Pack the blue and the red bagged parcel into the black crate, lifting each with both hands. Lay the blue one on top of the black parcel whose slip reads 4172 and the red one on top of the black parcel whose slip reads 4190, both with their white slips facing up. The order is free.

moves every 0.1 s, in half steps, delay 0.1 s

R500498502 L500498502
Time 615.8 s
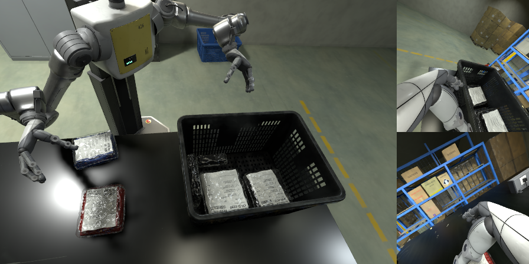C553 R411647319582542461459497409104t509490633i525612635m507613635r489613631e340694401 L559634413488549414406467494104t509510633i525388635m506387635r489387631e563630533

Lt501495501i500497499m500499500
Lt504473505i501484493m500490499r500496499
Lt511435500i503468481m499475495r498487496
Lt517406480i504464474m499462487r495468484
Lt517413466i503474478m498460478r494468482
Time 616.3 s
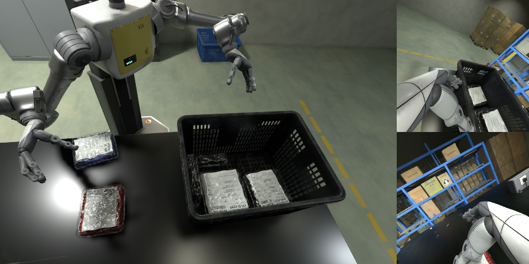C553 R411647319582542461459497409104t509490633i525612635m507613635r489613631e340694401 L559634413488549414406467494094t512485638i526372628m506377634r488382630e563630532

Li501487487m499477485r494471479
Lm499489490
Lt502491490i500496495m500494494
Lr500498497
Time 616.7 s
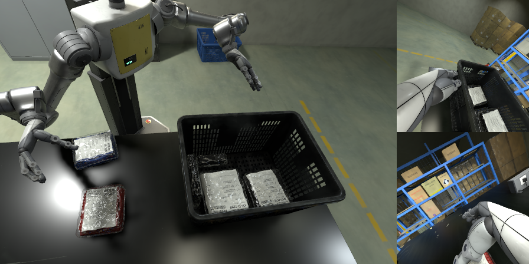C553 R411646319582542461459497409104t509490633i525612635m507613635r489613631e340694401 L559634413488549414406467494039t529400606i528350611m505340615r481345607e563630532

Rt501505501i500504499m500501500 Lr500498497
Rt504527505i501516493m500510499r500504499 Li501496495
Rt511565500i503531482m499525495r498513496 Lr500499498
Rt517594480i504537473m499538487r495532484 Lr500498497
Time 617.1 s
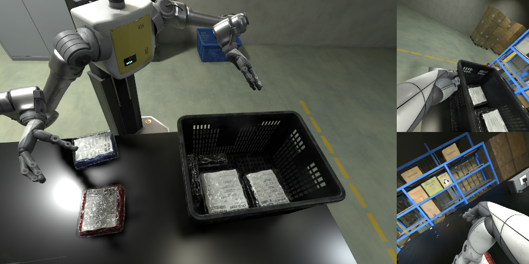C553 R411646319582542461459497409104t509493634i525614634m507613635r489613631e340694401 L559634413488549414406467494037t530396601i528350610m505335611r481345607e563630532

Rt517587466i503527478m498540478r494533482
Ri501513487m499523485r494529479 Lr500497497
Rm499511490
Rt502509490i500503496m500506494r499505494 Lr499497496
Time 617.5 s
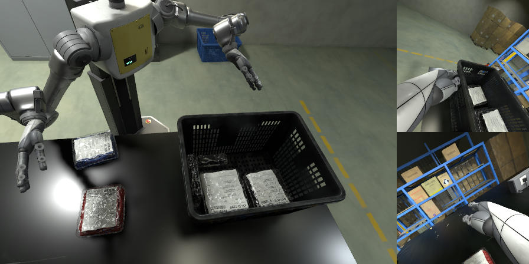C553 R411646319582542461459497409048t526589616i529651610m505657619r483647615e340694401 L559634413488549414406467494038t530396601i529349610m505335611r481346609e563630532

Rr500502497 Lr499498497
L496498501r500499499
L491492494495502505500r500501500
L482482479488504514500e503498488
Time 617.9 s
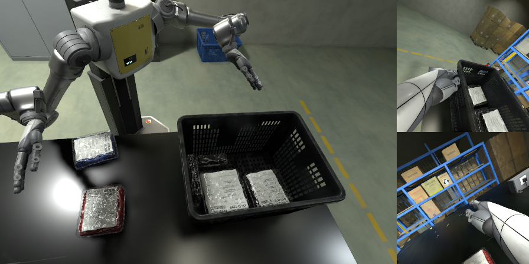C553 R411646319582542461459497409039t530604601i529655605m505665611r481656605e340694401 L559634413488549414406467494038t530396601i529349610m505335611r481342604e563630532

L472470464482508524500r500501501e503492478
L458454451475510535500e505488470
L449436440470512546500e506488458
L438414432464514557500e507486452
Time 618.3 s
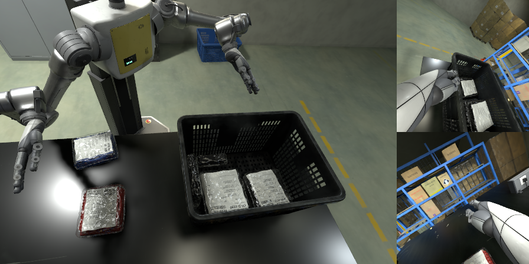C553 R411646319582542461459497409039t530604601i529655605m505666611r481657605e341694401 L553628406477536410412452503038t530396601i529349609m505335610r481343605e564629528

L433390426459516568500e507482444
L434364424454516581500e506478440
L440340426452516595500e504472433
L451316431451516608500e500464424
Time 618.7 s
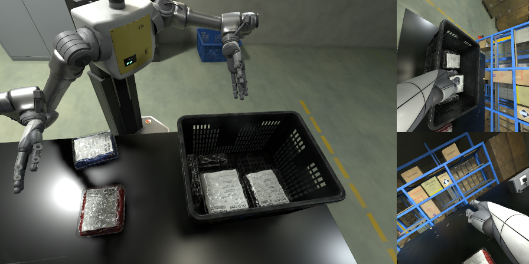C553 R411647319582542461459497409039t530604601i529655605m505666611r481657605e340695400 L539605390460495408445421528038t530396601i529349609m505335610r481343605e566625517

L471296440451516616500e496460421
L496284448453516626500e493458418
Re501504494 L526282453455518635500e486454412
L558292456457518642500e479448408
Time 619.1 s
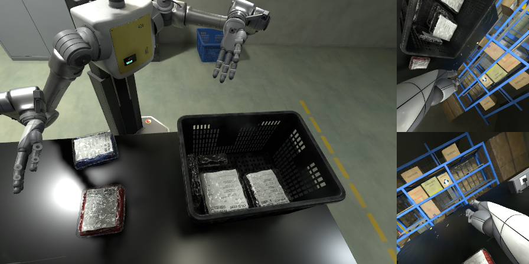C553 R411646319582542461459497409039t530604601i529655605m505666611r481657605e341694401 L533561377480438424521421558038t530396601i529349609m505335610r481343605e565615500

L587310457458516646500
L609336458460516649500
L621374459460514649500e458438410
L627410459460510649500
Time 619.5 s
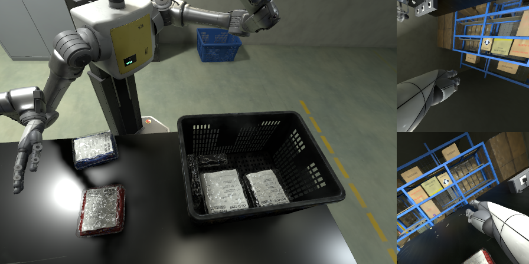C553 R411647319582542461459497409039t530604601i529655605m505666611r481657605e341695401 L552522367546433442576496564038t530396601i529349609m505335610r481343605e560603482

L621452459463504645500e445434421
L606488462462500639500e440432424
L585518471462492631500e437436429
L563542478464484625500e431440436
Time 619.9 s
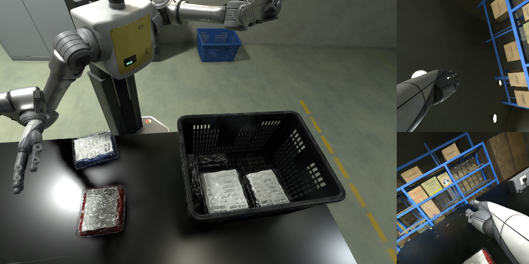C553 R411647319582542461459497409039t530604601i529655605m505666611r481657605e341695400 L579512358586492449537579550038t530396601i529349609m505335610r481343605e549589465

L537558484468478616500e426440439
L512566495473474604500e427446445
L491570502475472597500e429452452
L476570506476472589500e432458457
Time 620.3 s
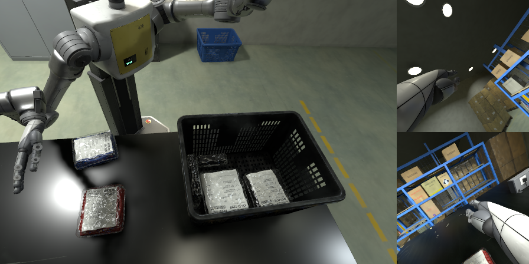C553 R411647319582542461459497409039t530604601i529655605m505666611r481657605e341695401 L589524353576545454466589531038t530396601i529349609m505335610r481344605e535577453

L463566509483472578500e433462461
R499498504 L454560512488474567500e439468465
L452552511492476558500e441472471
L456542512495478546500e448476475
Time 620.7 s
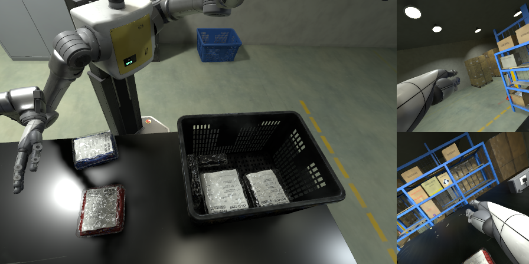C553 R411647319582542461459497409039t530604601i529655605m505666611r481657605e341695401 L581541354543579457414550505038t530396601i529349609m505335610r481343605e524570447

L462532513498484534500e460482480
L470520511501488523500e466488488
L483512510501494513500e478494489
Le487498493
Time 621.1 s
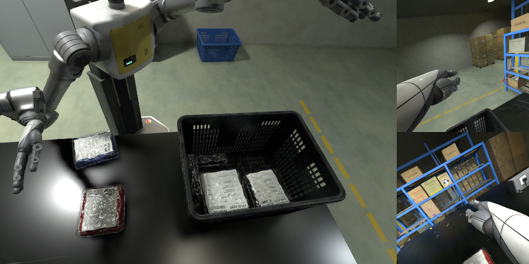C553 R410647319582542461459497409039t530604601i529655605m505666611r481657605e341695401 L573549355526587459403525493038t530396601i529349609m505335610r481343605e517566444

hold
hold
hold
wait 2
L498500508
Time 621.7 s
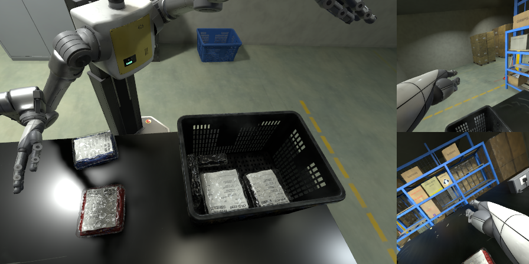C553 R410647319582542461459497409039t530604601i529655605m505666611r481657605e341695401 L572549355525588459403523492038t530396601i529349609m505335610r481343605e516566443

L498498510
L498498510
hold
hold
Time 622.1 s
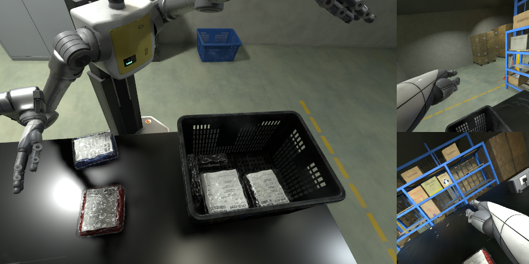C553 R410647319582542461459497409039t530604601i529655605m505666611r481657605e341695401 L572549356525588459403524492038t530396601i529349609m505335610r481343605e517566444

R497498503500498500500 L499502506500500502500
R491498502503492503500 L499516506500498508500
R483498502506484508500 L501534506502498517500
R474498504510478511500 L501558504504498528500
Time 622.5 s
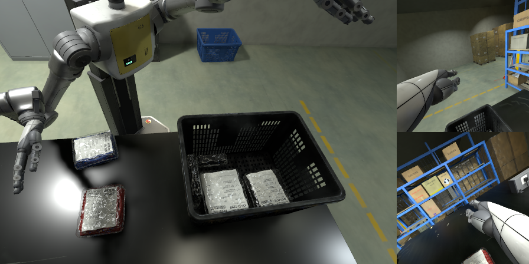C553 R410647319583543464461498408040t530604601i529655605m505666611r481657605e339694401 L571551356523588459403521491038t530396601i529349609m505335610r481343605e517566444

R470500505513472513500 L503578503504496534500
R469500507515470516500 L503594503505496538500
R471498507515470516500 L503604505505496538500
R477496511515470516500 L504610507506496536500
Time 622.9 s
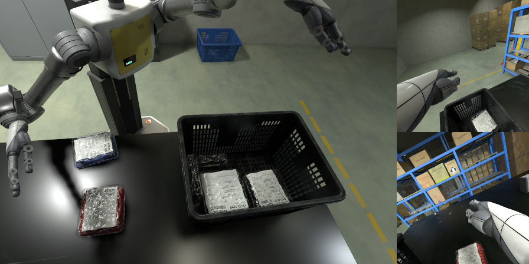C553 R404647321583554484479503402040t530604601i529655605m505666610r481657605e328684399 L571566356503593462401499489038t530396601i529349609m505335610r481343605e517570441

R480496516515470516500 L506614508506496536500e534552502
R481498518514470518500 L502614507504496534500
R481498518514470518500 L501614506505496532500
R483498521514470518500 L501616504505496530500
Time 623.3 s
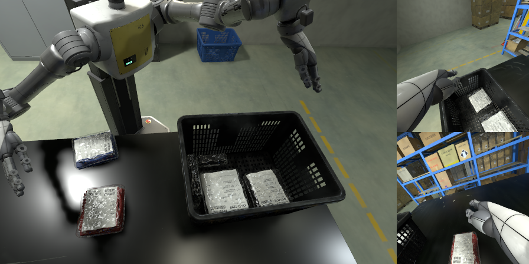C553 R400648323578562505497511401040t530604601i529655605m505666610r481657605e321673395 L572587356482592465404476486038t530396601i529349609m505335610r481343605e525582442

R486498523516470520500 L501614504503498530500
R490498526516472520500 L501612506504498528500
R493498527516472520500 L502606507502498525500
R495498530516472520500 L501592506504498519500
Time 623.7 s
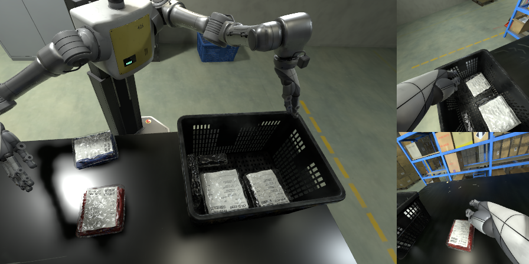C553 R396648328565570528516523404040t530604601i529655605m505666610r481657605e316662389 L571611356464587467412456483038t530396601i529349609m505335610r481343605e531596442

R496500532515474522500 L499568504503498515500
R497500536517474523500 L497538503
R499500539517474523500e488438472
R502502542517474523500e485426476 L498498508
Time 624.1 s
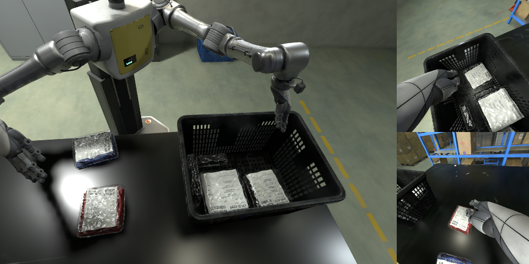C553 R395649336544575550531540414040t530604601i529655605m505666610r481657605e314652383 L571629356452582468419445481038t530396601i529349609m505335610r481343605e532604442

R506502545517476523500e492432473
R508502545517476523500e504446466
R510504546519476523500e506454466
R511508550521478524500
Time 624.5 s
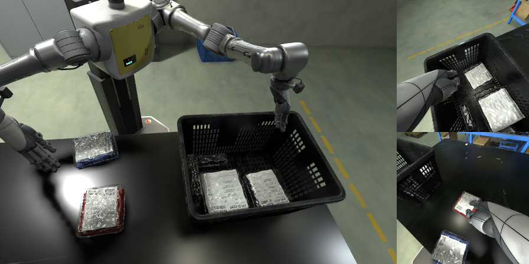C553 R395649345521573565538556426040t530604601i529655605m505666610r481657605e313638377 L571629356453582468419445481038t530396601i529349609m505335610r481343605e533604442

R512508552521480524500
R512510554519480523500
R512512554521480524500
R511514556523482522500
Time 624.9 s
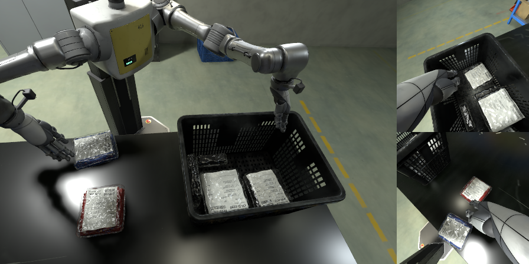C553 R396651355501565576537570440040t530604601i529655605m505666610r481657605e315630370 L571629356453582468418445481038t530396601i529349609m505335610r481343605e533604442

R509516556523484522500
R509520556525486523500e525454463
R507526555527486523500 Le497492497
R505530555528488521500
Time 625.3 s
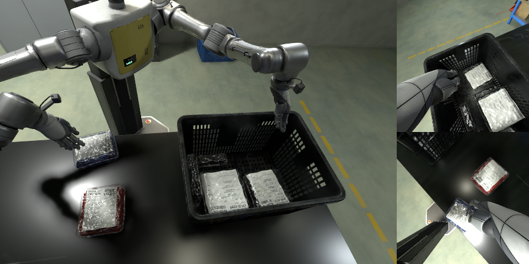C553 R397654366480550585531585457040t530604601i529655605m505666610r481657605e320621363 L571629356453582468418445481038t530396601i529349609m505335610r481343605e533604442

R502532552528490519500
R496538549529492517500 Li500497496
R494542542529496515500e525496473
R490538533526498510500e519504480
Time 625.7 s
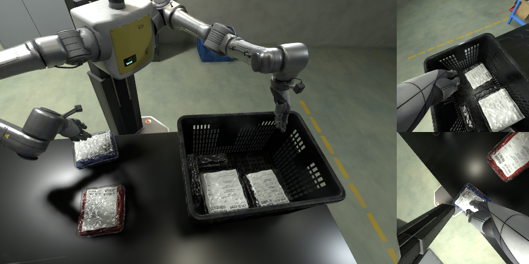C553 R397661379465523591518597482040t530604601i529655605m505666610r481657605e326613356 L571629356453582468418445481038t530396601i529348609m505335610r481343605e533604442

R490530522519500507500
R493516513509500504500
R496506507502500500500
hold
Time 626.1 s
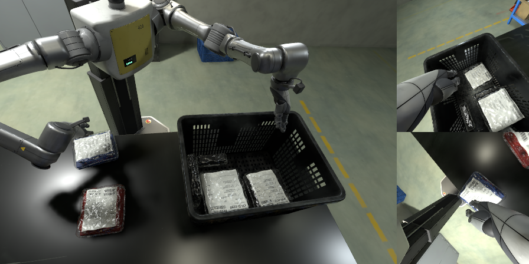C553 R396667383463506593512599498040t530604601i529655605m505666610r481657605e329613353 L571629356453582468418445481038t530396601i528348609m505335610r481343605e533604442

hold
hold
hold
R501496504
L497498503
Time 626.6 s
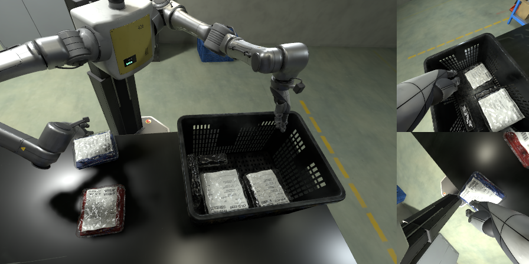C553 R396667383463507593512599497040t530604601i529655605m505666610r481657605e329614353 L571629356453582468418445481038t530396601i528348609m505335610r481343605e533604442

hold
hold
hold
R501514502502500500500
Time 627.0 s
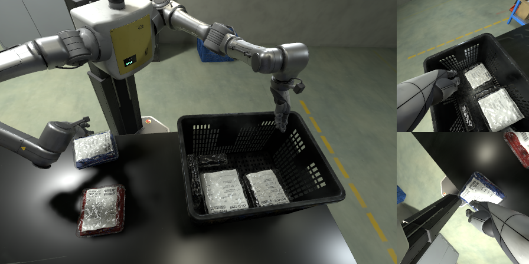C553 R396667384463507593512599497040t530604601i529655605m505666610r481657605e329614353 L571629356453582468418445481038t530396601i528348609m505335610r481343605e533603442

R506534501
R506556501
R501570502500500502500
R499574504
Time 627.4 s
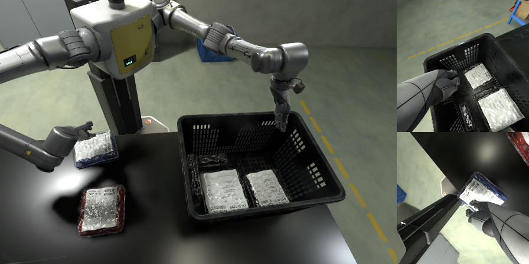C553 R397673384463506593512599499040t530604601i529655605m505666610r481657605e333613350 L571629356453582468418445481038t530396601i528348609m505335610r481343605e533603442

R500570502
R499558504 L496498507
R501544502
R515526499m500502497
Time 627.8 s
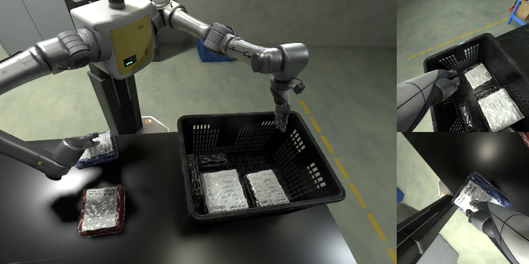C553 R397688383463505593511599499039t530604601i529655605m505664612r481656605e335623348 L571629355453582468418445481038t530396601i528348609m505335610r481343605e533603442

R530510497m500504495
R547502491m500506493r499503496 L497500503
R563502486i502502498m502508491r500505495
R576502485i503503497m504510489r500506494
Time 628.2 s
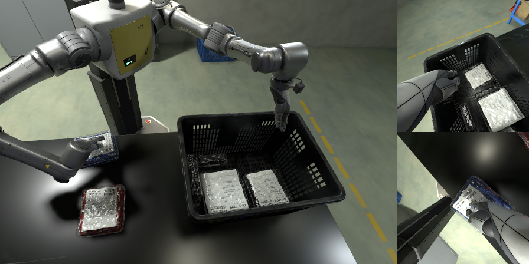C553 R402691382463506593510600498035t530604601i526653607m501659617r480653609e338631346 L571629356453582468418445481038t530396601i528348609m505335610r481343605e533604442

R578502484i504503496m505511487r500506494
R580502482i505503495m505512486r501505493
R578502482m505512485r501506492
R578502484i505501497m506513485r501505493
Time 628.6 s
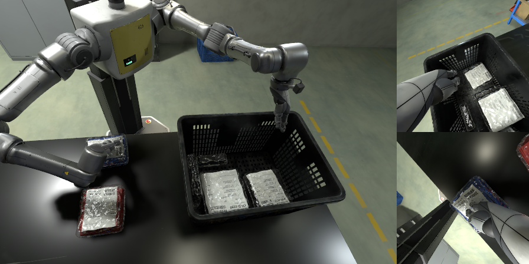C553 R417691379463505593509600498036t530604601i526653608m502660615r480655607e349644341 L571629356453582468418445481038t530396601i528348609m505335610r481343605e533604442

R578500484i505502496m506513484r501504494e570530476
R580500482i505502495m506513484r500504494e573516472
R580502482i506506490m506514482r500504493e571520478
R576502485i505504492m505515481r499504493e568522483
